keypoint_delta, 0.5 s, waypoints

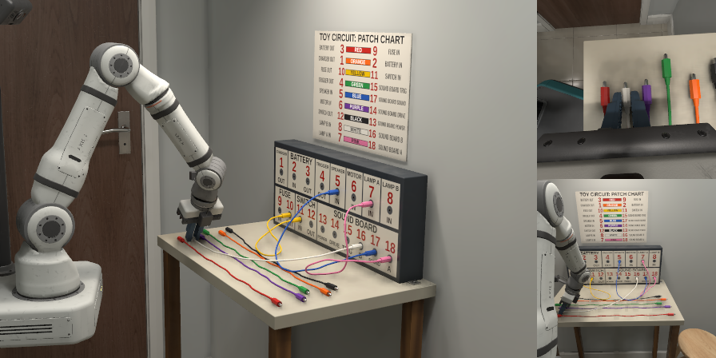R -203 576 2015, -26 86 43, 86 0 51, 12. Base. Camera 592, 0 20 98, 100 -1 0

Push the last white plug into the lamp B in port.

R502481493516500511496500497 B500500500
